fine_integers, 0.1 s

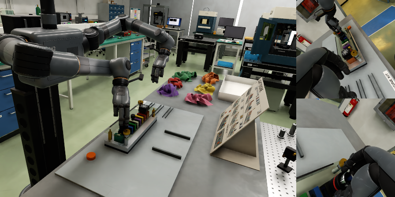R 499 -64 122, 0 0 -100, 54 -84 0, 37, tips 17 20 123, 26 75 124, 6 72 125, -13 42 57. L 466 319 189, 0 0 -100, -18 98 0, 38, tips 17 -19 123, 26 -74 124, 6 -74 125, -13 -40 67. Base. Camera 888 -691 545, -38 83 -40, 89 44 7
49945,-6351,12248,30133,8854,-30,3718,1693,1962,12327,2606,7450,12428,560,7211,12455,-1343,4168,5747,46591,31893,18905,2813,-31265,17,3773,1720,-1944,12342,2597,-7354,12418,560,-7381,12485,-1307,-3996,6690,0,0,0

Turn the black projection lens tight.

50041,-6377,12351,28942,12186,-21,4619,1676,1475,12325,2635,7728,12425,560,7770,12448,-1342,4057,6325,46610,31872,18919,2814,-31266,20,3775,1723,-1935,12341,2648,-7356,12417,560,-7392,12484,-1329,-3994,6701,1,1,0
